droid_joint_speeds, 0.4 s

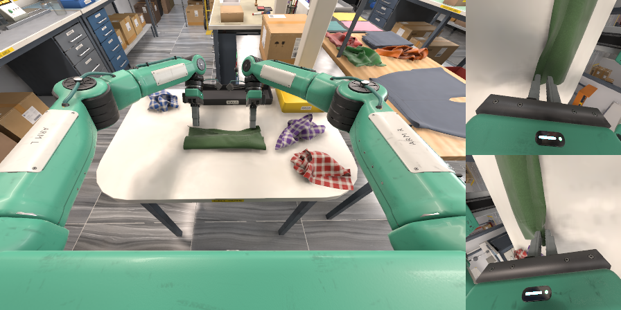R joints 87 9 -97 47 120 -114 -48, 635 -78 29, -66 0 -75, 75 0 -66, 10. L joints 89 14 -101 48 120 -114 -53, 646 146 29, -66 0 -75, -75 0 66, 13. Torso joints 524. Base. Head 0 52. Camera 132 0 488, 61 0 -79, 0 -100 0

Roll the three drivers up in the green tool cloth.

[0.00, 0.02, 0.00, 0.03, -0.02, 0.04, 0.00, 0.83, 0.00, 0.01, 0.00, 0.02, -0.02, 0.04, 0.00, 0.84, 0.000, 0.000, 0.000, 0.000, 0.00, 0.00]
